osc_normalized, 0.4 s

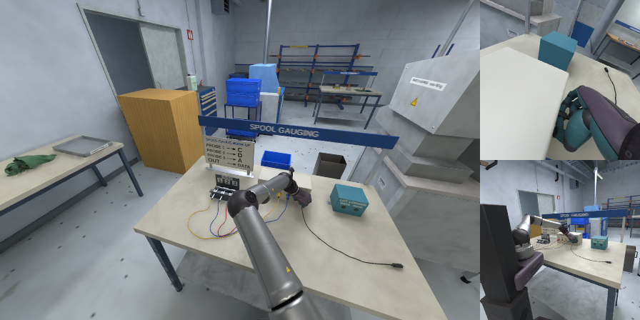R 654 -221 38, 27 -12 -95, -38 -93 0, 2, tips 17 35 105, 18 59 108, 7 45 63, -10 43 56, -22 41 51. Base. Camera 33 151 745, 83 -3 -55, -3 -100 0

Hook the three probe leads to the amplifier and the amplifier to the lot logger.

[0.001, 0.000, 0.011, 0.000, 0.000, 0.000, 0.81, -0.013, -0.136, 0.066, -0.028, 0.146, 0.068, 0.000, 0.000, 0.000, 0.000, 0.000, 0.000, 0.000, 0.000, 0.000, -0.002, 0.001, 0.000]
